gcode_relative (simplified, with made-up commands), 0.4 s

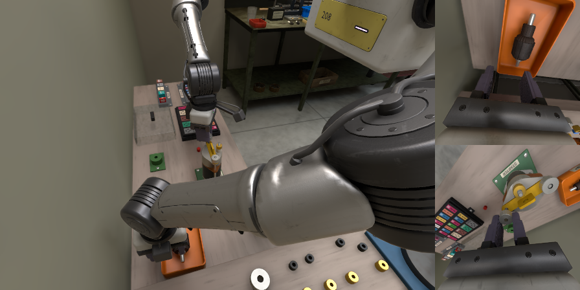R 440 1 182, 0 0 -100, 45 90 0, 21. L 589 264 101, 0 0 -100, -100 4 0, 50. Base. Camera 542 468 591, -21 -69 -69, -96 27 3

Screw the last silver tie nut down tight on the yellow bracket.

T1 G91 G1 X0.1 Y-0.1 Z-6.6 A0.0 B0.0 C0.0 S0.0
